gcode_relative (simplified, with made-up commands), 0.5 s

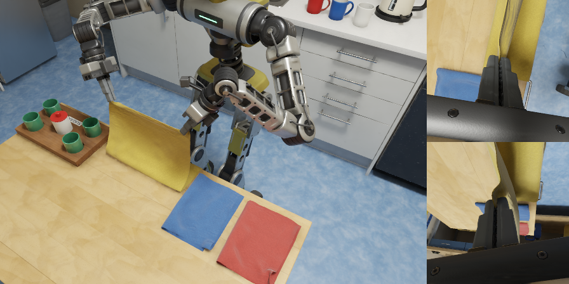R 448 -129 1019, 17 51 -85, -95 -14 -27, 2. L 403 157 1018, 32 -43 -84, -95 -15 -28, 2. Base. Camera 886 656 1691, -54 -44 -72, -64 77 1

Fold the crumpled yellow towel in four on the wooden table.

T1 G91 G1 X-5.2 Y-0.5 Z73.9 A1.9 B10.8 C0.7 S0.0
T2 G91 G1 X-5.7 Y-0.6 Z74.2 A-4.6 B10.1 C-1.2 S0.0
